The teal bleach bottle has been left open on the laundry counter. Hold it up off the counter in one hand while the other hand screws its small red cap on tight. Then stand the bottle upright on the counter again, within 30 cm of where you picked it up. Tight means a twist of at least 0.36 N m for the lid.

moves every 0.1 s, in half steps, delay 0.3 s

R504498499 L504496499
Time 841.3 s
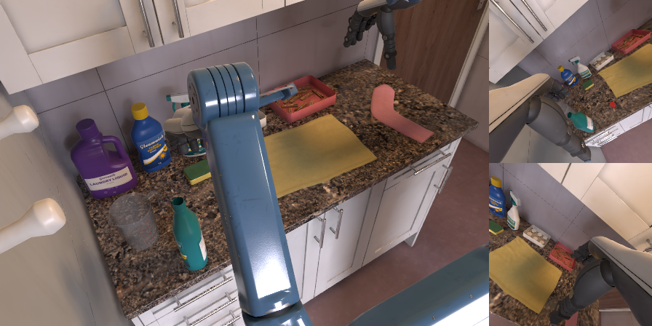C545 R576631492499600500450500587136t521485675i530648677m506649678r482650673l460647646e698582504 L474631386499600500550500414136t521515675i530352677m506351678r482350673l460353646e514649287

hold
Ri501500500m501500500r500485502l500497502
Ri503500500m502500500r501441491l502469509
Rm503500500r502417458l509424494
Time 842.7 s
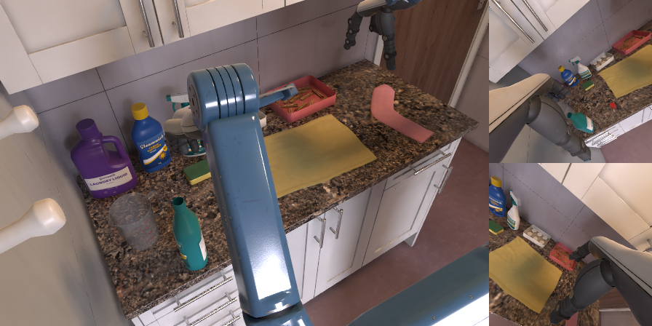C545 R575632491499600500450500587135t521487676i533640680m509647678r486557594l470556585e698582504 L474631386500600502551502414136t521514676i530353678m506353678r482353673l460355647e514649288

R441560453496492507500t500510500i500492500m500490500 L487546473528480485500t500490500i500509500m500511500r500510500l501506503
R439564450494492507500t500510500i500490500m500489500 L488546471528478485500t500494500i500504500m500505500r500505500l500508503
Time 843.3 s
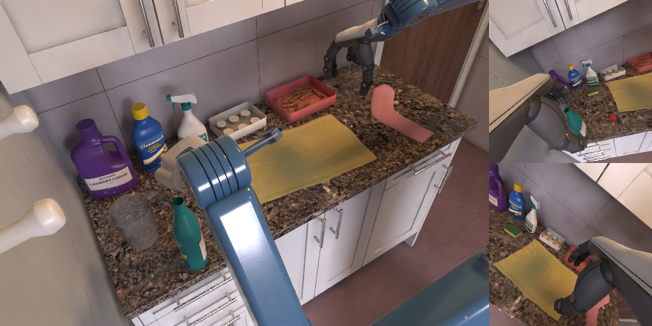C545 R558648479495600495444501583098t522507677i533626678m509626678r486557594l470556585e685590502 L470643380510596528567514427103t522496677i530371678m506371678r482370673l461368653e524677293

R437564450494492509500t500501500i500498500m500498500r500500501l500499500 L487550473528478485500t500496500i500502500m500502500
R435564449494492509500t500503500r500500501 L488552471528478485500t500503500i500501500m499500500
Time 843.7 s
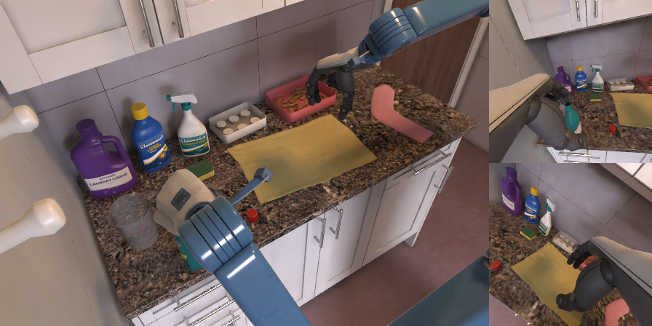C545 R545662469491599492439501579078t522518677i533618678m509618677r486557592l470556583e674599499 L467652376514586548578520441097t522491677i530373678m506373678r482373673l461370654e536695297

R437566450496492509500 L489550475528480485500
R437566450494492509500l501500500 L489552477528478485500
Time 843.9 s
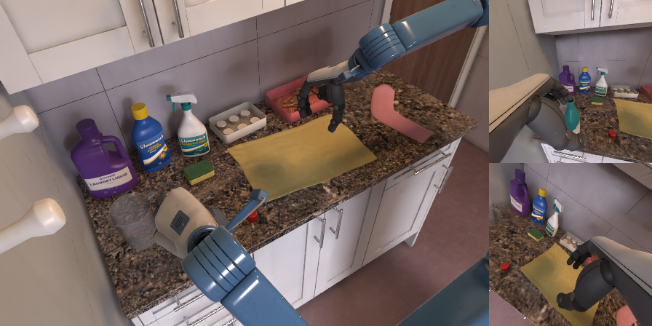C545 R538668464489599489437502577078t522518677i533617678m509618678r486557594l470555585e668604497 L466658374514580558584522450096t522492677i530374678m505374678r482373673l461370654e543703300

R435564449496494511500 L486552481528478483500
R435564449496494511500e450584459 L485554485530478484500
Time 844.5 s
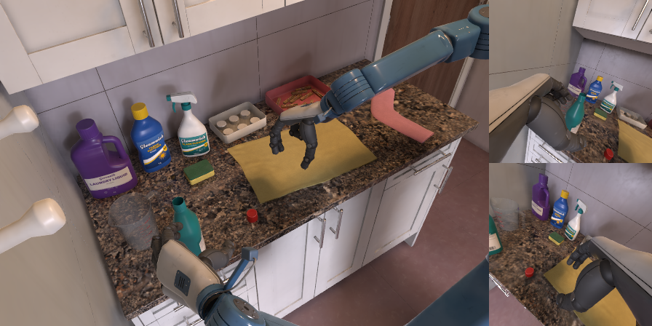C545 R515691447484597482429501571080t521516677i533617678m509617678r486557594l470555584e650626484 L460674368508553584596518479098t521493677i530374678m506373678r482373673l461370654e566722315

R439560452496494509500 L475558501528480485500
R446554458496494509500 L474554507525480487500
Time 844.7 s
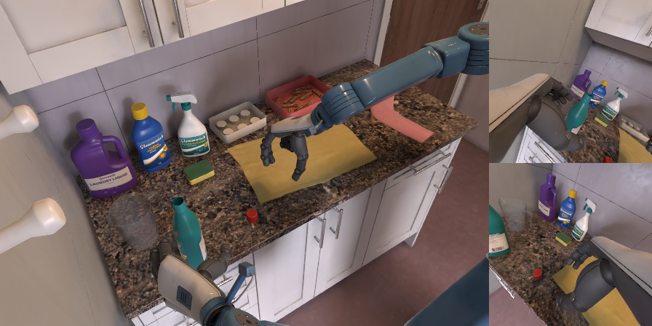C545 R510696443483597481428501569080t521516677i533617678m509617678r486557594l470555584e648629482 L458678368506547588598515486098t521493677i530374678m506373678r482373673l461370654e569724318

R453548463496494509500 L476550507523482489500
R461538471 L480540506518484492500
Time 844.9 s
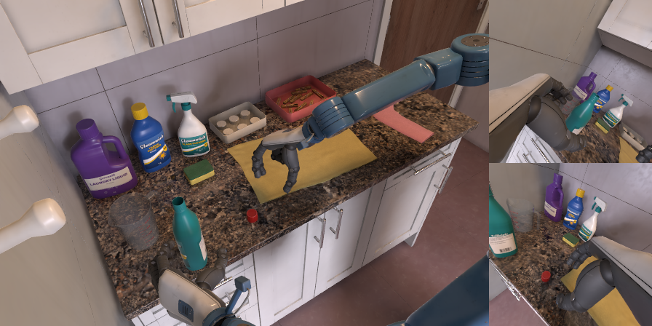C545 R503702438481596479426500567080t521516677i533617678m509617678r486557594l470555584e643635477 L454684368502538593599511494098t521493677i530374678m506373678r482373673l461370654e574727324

R468530477499498506500 L485532503516486493500
R477522481499498506500 L489522502511490494500
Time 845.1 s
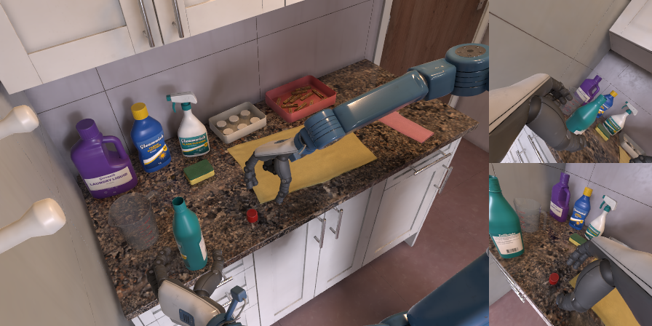C545 R497708434480595476424500565080t521516677i533617678m509617678r486557594l470555584e639639471 L451690369497529596600507501098t521493677i530374678m506373678r482373673l461370654e578728331

R484516486 L494516501509492496500
R493506494 L498506502505496497500
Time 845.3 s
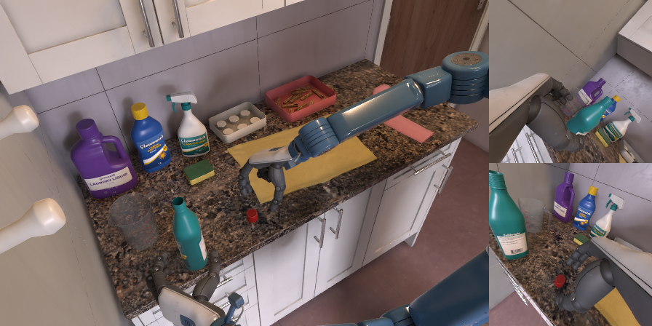C545 R493712431479595475423500564080t521516677i533617678m509617678r486557594l470555584e636642467 L449693369493523597600504506098t521493677i530374678m506373678r482373673l461370654e581729335

R498500498
hold
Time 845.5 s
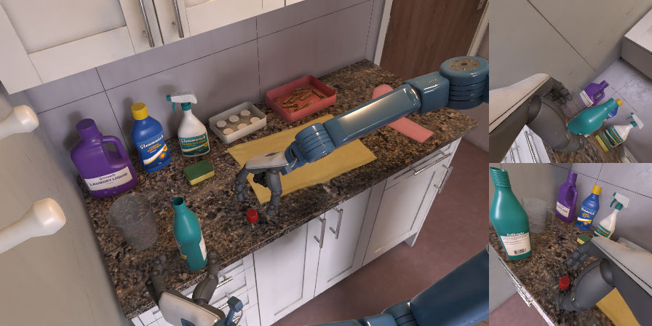C545 R490715429478594474423499563080t521516677i533617678m509617678r486557594l470555584e634644463 L447696369490518598600501510098t521493677i530374678m506373678r482373673l461370654e583730339

R504498499500500502500
hold
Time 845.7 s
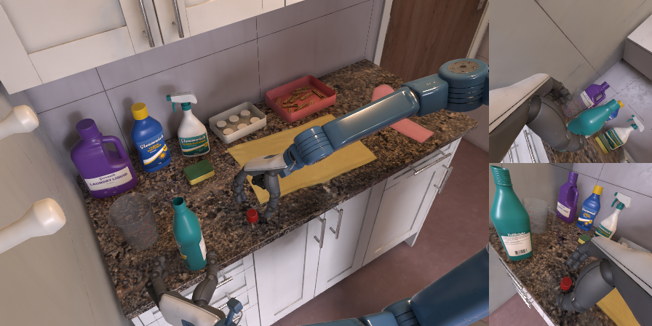C545 R489716429478594475423499563080t521516677i533617678m509617678r486557594l470555584e633644462 L447697370490518598599500511098t521493677i530374678m506373678r482373673l461370654e583730340

hold
hold
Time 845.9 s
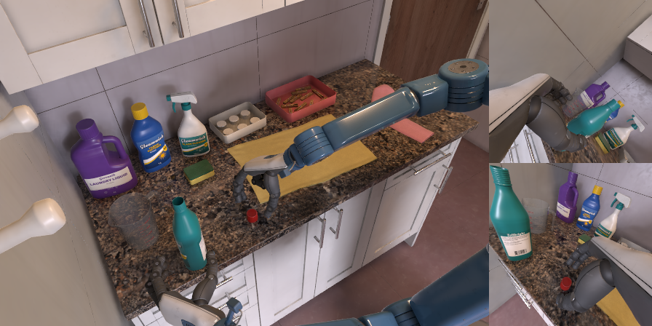C545 R489716429477594475423498563080t521516677i533617678m509617678r486557594l470555584e634644462 L447697370490518598599500511098t521493677i530374678m506373678r482373673l461370654e583730340

hold
R504494499 L504494499
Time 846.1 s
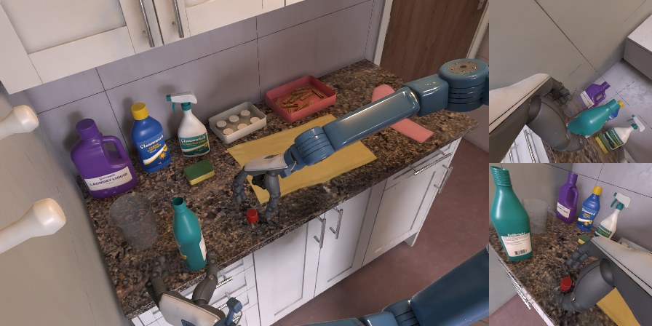C545 R489716429477594474423498563080t521516677i533617678m509617678r486557594l470555584e634645462 L447697370490518598599500511098t521493677i530374678m506373678r482373673l461370654e583730340

R506494499
R506494499 L504494499
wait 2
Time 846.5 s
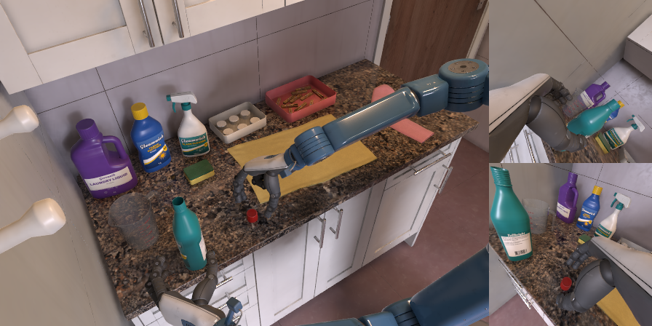C545 R489716429477594474423498563080t521516677i533617678m509617678r486557594l470555584e634645462 L447697370490518598599500511098t521493677i530374678m506373678r482373673l461370654e583730340

hold
R505508495t500496500i500503500m500503500e497520487 L501498515t500497500i500502500m500503500r500503500l500504501
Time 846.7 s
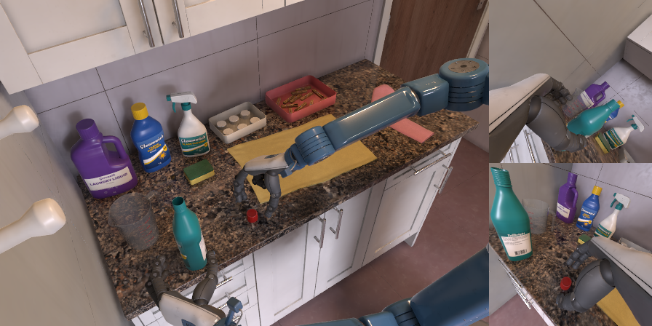C545 R490715429477594474423498563080t521516677i533617678m509617678r486557594l470555584e634644463 L447696370490518598599500511098t521493677i530374678m506373678r482373673l461370654e583730340

R508518493i500504500m500504500e497538483 L501502533t500495500i500504500m500505500r500505500
R506532493t500496500e501550478 L498508557t500496500i500504500
R503536497e499542477 L496510569t500494500m500501500
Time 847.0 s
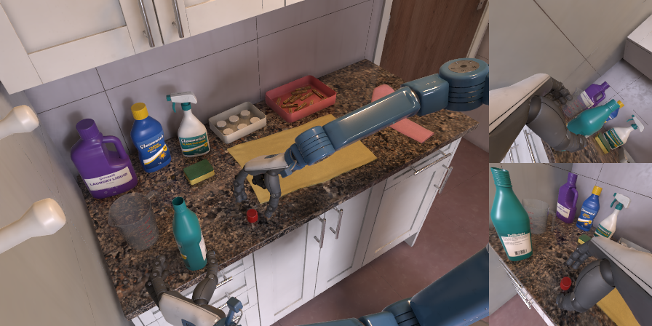C545 R490715429477594474423498563080t521516677i533618678m509618678r486557594l470555584e634644463 L447696370490518598599500511098t521493677i530374678m506373678r482373673l461371654e583730340

R503538495 L495510573t500499500i500500499m500501500
R503532497 L496510567i500501500e500494547
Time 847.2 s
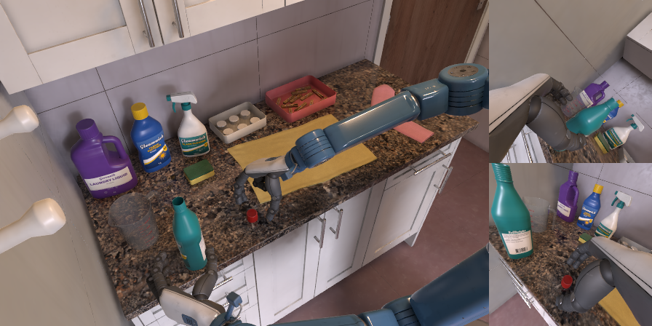C545 R490718428477594474423498563086t521513677i533621678m509621678r486557594l470555584e634648462 L447697374490518598599500511092t522490677i530377678m506377678r482376673l461374655e583730342

R503526497 L496508556
R504524499 L498504547
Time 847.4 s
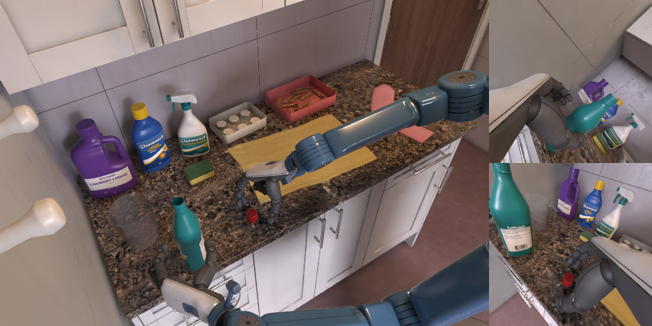C545 R490722428477594474423498563088t521512677i533621678m509621678r486557594l470555584e635652460 L446698381490518598599500510088t522487677i530378678m506377678r482377673l461374655e584730345

R504520499 L501502533
R504512499 L502500521
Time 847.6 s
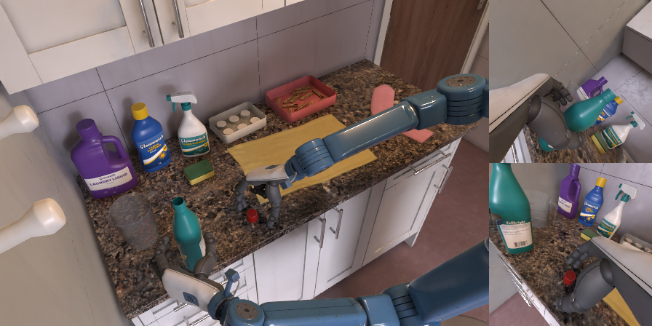C545 R490726427477594474423498563088t521512677i533621678m509621678r486557594l470555584e635654459 L445700388490518598599500510088t522488677i530378678m506378678r482377673l461374655e584729350

hold
R504498499 L502496502
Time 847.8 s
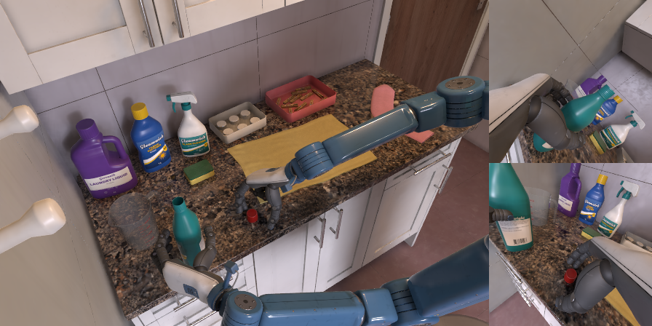C545 R490729427477594474423498563088t521512677i533621678m509621678r486557594l470555584e635655459 L445701392490518598599500510088t522488677i530379678m506378678r482377673l461374655e584729353

hold
hold
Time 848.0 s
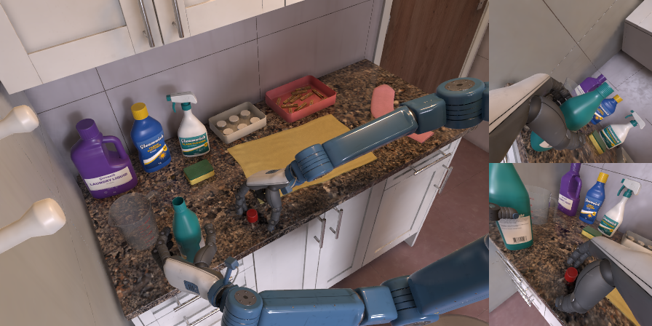C545 R490730427477594474423498563088t521512677i533621678m509621678r486557594l470555584e635656458 L444701394490518598599500511088t522488677i530379678m506378678r482377673l461374655e585729354

R507498497505492497500t500504500i500497500m500497500 Lt500497500i500503500m500504500r500504500l500504500
R509496496509484496500t500506500i500495500m500495500 Lt500495500i500504500m500505500r500505500l500505500
R513494495512474492500i500495500m500495500e495500493 Li500504500m500505500r500505500l500504500
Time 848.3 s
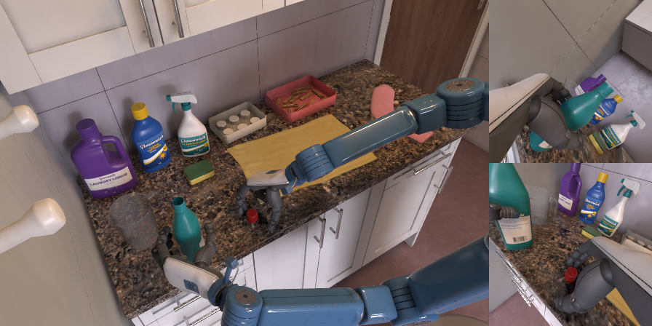C545 R490730427477594474423498563088t521512677i533621678m509621678r486557594l470555584e635656458 L444701394490518598599500511088t522488677i530379678m506378678r482377673l461374655e585729355

R515494495514470491500t500504500i500495500m500495500e500510490 Lt500496500i500505500m500505500r500505500l500504500
R518498494516468491500t500504500i500495500m500495500 Lt500496500i500505500m500505500r500505500l500504500
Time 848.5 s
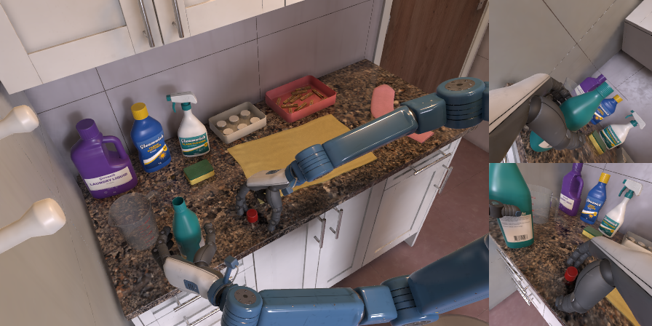C545 R491730427479595476421498561084t521514677i533620678m509620678r486557594l470555584e635656458 L444701394490518598599500511085t522487677i530381678m506380678r482380673l461378655e585729355

R518496494518468494500t500504500i500495500m500495500 Lt500496500i500505500m500505500r500505500l500504500
R518496494517468496500t500504500i500495500m500495500 Lt500496500i500505500m500505500r500505500l500504500
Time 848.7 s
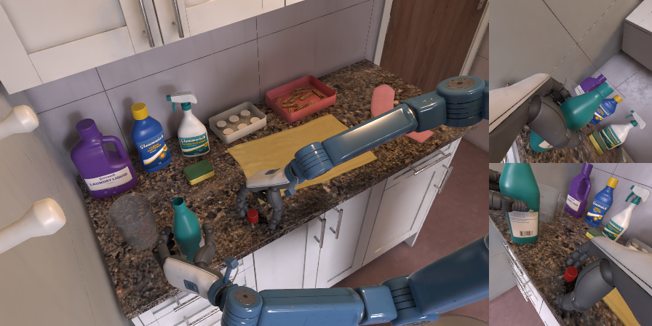C545 R492730427484596478415498553078t521517677i533616678m509616678r486557594l470555584e635655459 L444701394490518598599500511079t522484677i530383678m506383678r482383673l461380655e585729355

R518494494517468496500t500504500i500495500m500495500e498498498 Lt500496500i500505500m500505500r500505500l500504500
R520496492517468496500t500504500i500495500m500495500e501512494 Lt500496500i500501500m500500499r500505500l500504500
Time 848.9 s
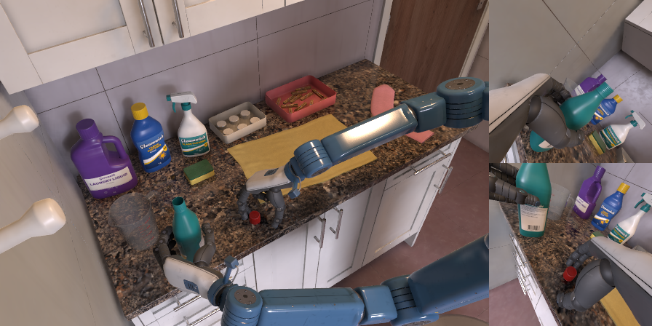C545 R494730426490598484408497540070t522520677i533612678m509612678r486557594l470555584e635655459 L444701394490518598599500511072t522481677i529387678m506388678r482387673l461384655e585729355

R520496492517468496500t500504500i500495500m500495500e501510494 Lt500501500i500501500m500501500r500505500l500504500
R517498496515474497500t500504500i500495500m500495500 Lt500491499i500505499m500503499r500501500l500505500
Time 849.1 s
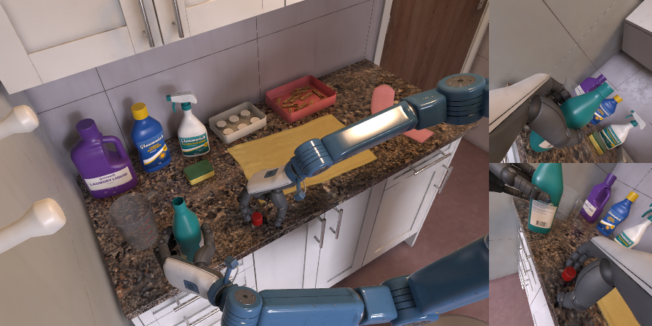C545 R495730426492599488405496532066t522522677i533610678m509610678r486557594l470555584e635654459 L444701394489518598599500511068t522479677i530389678m506389678r482389673l461386655e585729355

R515496497513480499500t500504500i500495500m500495500 Lt501481497i500511498m500506499r500502500
R511498498506488499500t500504500i500495500m500495500 Lt501473496i500514498m500507499r500504499
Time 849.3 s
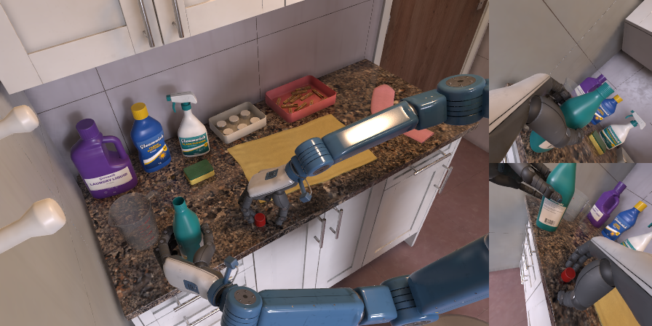C545 R497730426495600495402496518059t522525677i533606678m508606678r486557594l470555584e636655460 L444701394490518598599500511067t522479677i529390678m506389678r482392673l461389655e585728354

Rt500504500i500495500m500495500
Rt500504500i500495500m500495500 Lt501474495i500515498m500508498l500502500
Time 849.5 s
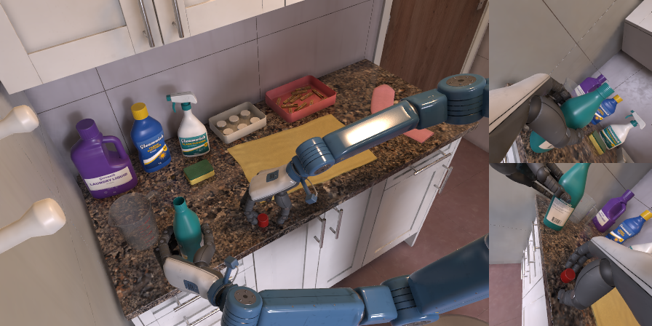C545 R498730426496600498401496512055t522527677i533603678m508603678r486557594l470555584e636654460 L444701394490518598599500511065t522478677i530392678m506391678r482392673l461392655e585728354

Rt500504500i500495500m501495500
Rt500505500i500495500m501495500
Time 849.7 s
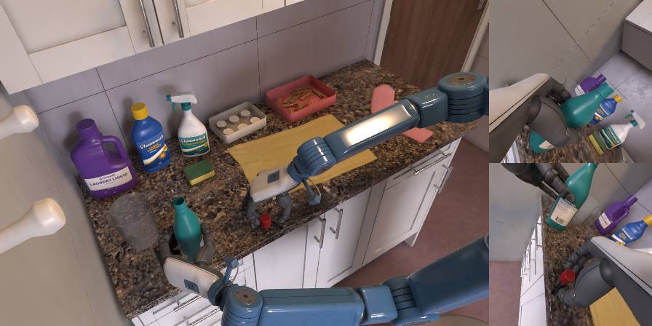C545 R499730426496600500400496508049t522529677i533600678m508600678r486557594l470555584e636654461 L444701394490518598599500511062t522476676i530392678m506391678r482392673l461393655e585728355

Rt500505500i500495500m500495500 Lm500508499
Rt499505500i500495500m500495500
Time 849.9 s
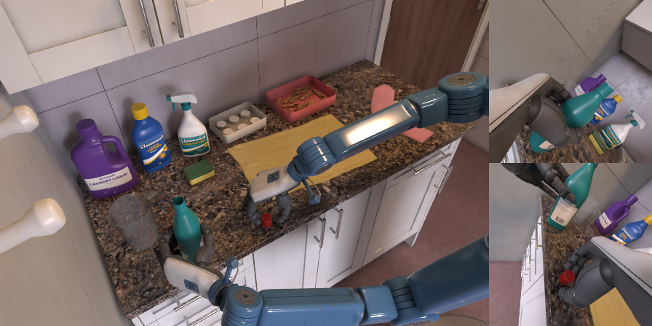C545 R499730426497600500400497508042t522532677i533596678m509596678r486557594l470555584e636654461 L444701394490518598599500511062t522475677i530393678m506392677r482393672l461394655e585728355

Rt499505500i500495500m500495500 L504494501
Rt500505500i500495500m500495500 L512480502
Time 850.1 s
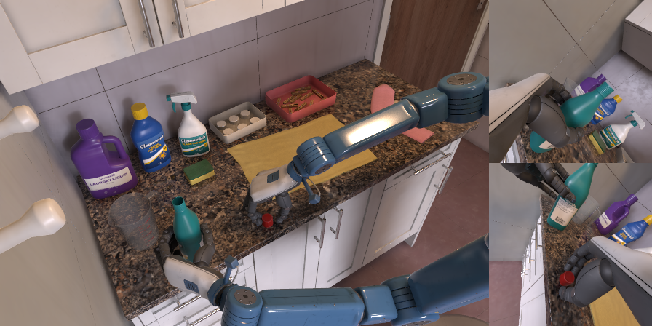C545 R499730426497600500400497508037t522535677i533593678m509593678r486557594l470555584e636654461 L444701394490518598599500511062t522475676i530393678m506392677r482393672l461394655e585728355

R504492499t500501500i500494500m500499500 L521460508
R508476502t501510497i500496498m500496498r500500499l500500499 L536438514
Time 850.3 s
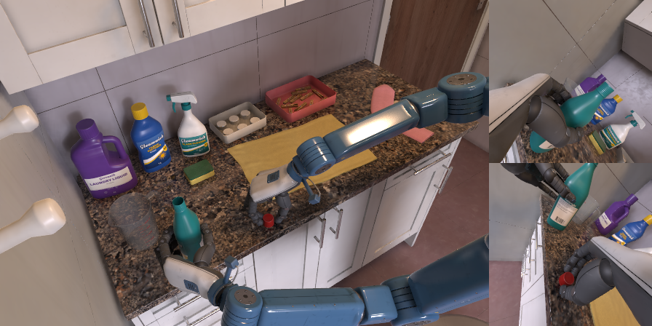C545 R499730426497600500400497508031t521538677i533590678m509590678r486557594l470555584e636654461 L444701394490518598599500511062t522476676i530393678m505392678r482393672l461394655e585728355

R512454502t502520494i499493497m499492496r500500496l501500496 L551428521500502502500
R521428508t503528492i498489496m499488495 L571438531500506502500e524502521
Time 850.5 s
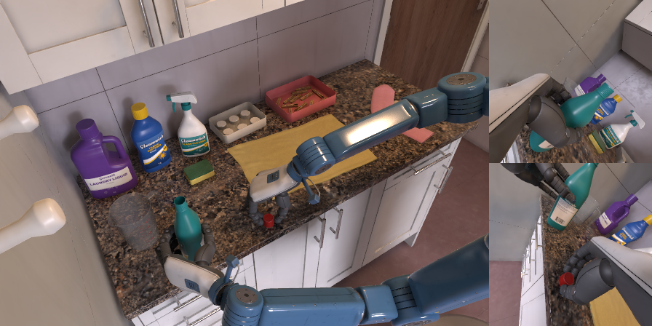C545 R499730426497600500400497508029t521538677i534588679m509588678r486557594l470555584e636654461 L445700395490518598599500511062t520476676i530393678m505392678r482392672l461394655e585729355

R532410511500502502500i498488496r500500496l501501496 L585452543500510502500e538504522
R547402520i498487496r500500496l501501496 L596474549502512502500e554510514
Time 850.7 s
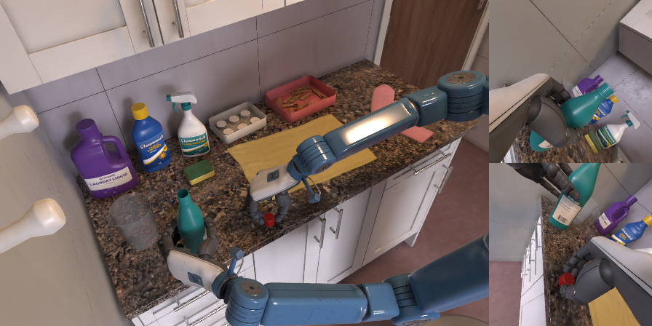C545 R499728426497600500400497508027t521539677i534587678m509588678r486557593l470555584e636653462 L449694396489518598599500511062t520476676i530393678m505392678r482392672l461394655e586729356

R558400527502504502500t502525493r500501496 L601484552502514502500e562520466
R565400530r500501496l500501497e538440561 L603494553502516502500e565528416
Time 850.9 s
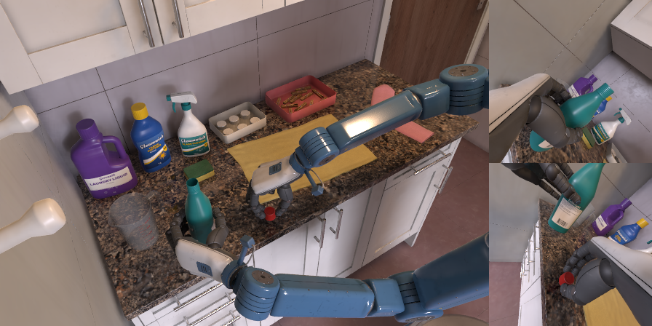C545 R502718427495600500400495509025t522541676i534588678m509588678r486557589l470556580e639648467 L458688401492519598600500508062t520476676i530393678m505392678r482392672l461394655e592729359

R565398530500504500500r500501496l500501497 L604494551502514502500e558526383
R565398530500504498500 L604494549503514503500t504474496e549518374
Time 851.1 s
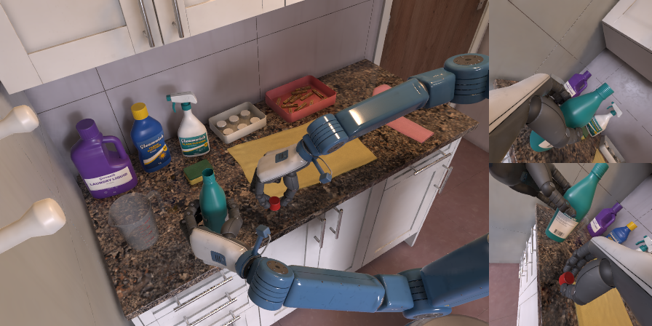C545 R506710429494600500401494510025t522541676i534588678m509588678r486557587l470556578e641645471 L466687405494519598600501506062t520476676i530393678m505392678r482392672l461394655e595730360

R566402528500504500500r499501496l500501497 L604494551503514503500e539510373
R567400531 L603494553502516502500e527502375
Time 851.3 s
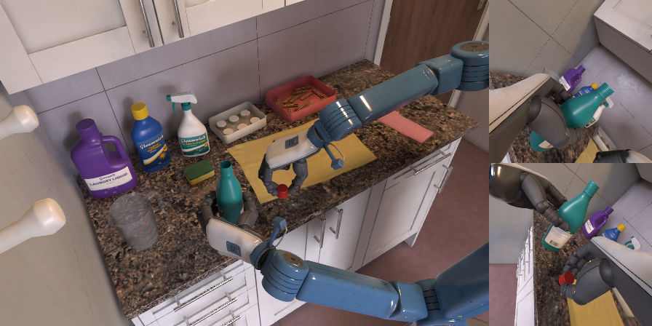C545 R512700433493600501401493511025t522541676i534588678m509588678r486558585l470557576e645640478 L476686411498519598600502501062t520476676i530393678m505392678r482392672l461394655e602733353

R567402533500504500500 L605496553502516502500e516494379
R567398533r500502499l500501499 L605494555502514502500e505488382
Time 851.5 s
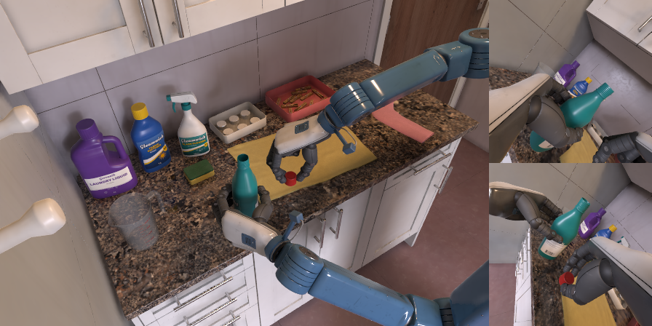C545 R518690435492600502401492513025t522541676i534588678m509588678r486558583l470558575e650634484 L486686416502518598600503497062t521476676i530393678m505392678r482392672l461394655e608735340

R565400530500504498500 L603494553502514502500e493484388
R565398530500504500500 L603494553502514502500e481480398
